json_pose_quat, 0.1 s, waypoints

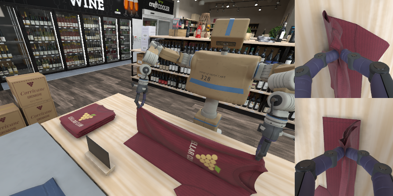R 530 -319 1032, 21 0 -98, -98 1 -21, 0, tips 0 -6 146, 0 9 146. L 532 304 1032, 20 0 -98, 98 0 20, 0, tips 0 2 145, 0 -14 145. Base. Camera 1120 186 1469, -72 -54 -44, -61 79 3
{"right": {"position": [0.530, -0.319, 1.032], "rotation": [0.074, -0.701, 0.706, -0.074], "gripper": 0.000, "thumb": [0.000, -0.006, 0.146], "index": [0.000, 0.009, 0.146]}, "left": {"position": [0.532, 0.304, 1.032], "rotation": [0.072, 0.705, 0.702, 0.072], "gripper": 0.000, "thumb": [0.000, 0.002, 0.145], "index": [0.000, -0.014, 0.145]}, "base": [0.000, 0.000, 0.000]}

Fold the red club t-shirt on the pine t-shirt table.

{"right": {"position": [0.505, -0.320, 1.027], "rotation": [0.070, -0.700, 0.707, -0.070], "gripper": 0.001, "thumb": [0.000, 0.022, 0.127], "index": [0.000, -0.030, 0.118]}, "left": {"position": [0.507, 0.303, 1.027], "rotation": [0.072, 0.705, 0.702, 0.071], "thumb": [0.000, -0.023, 0.127], "index": [0.000, 0.024, 0.122]}}
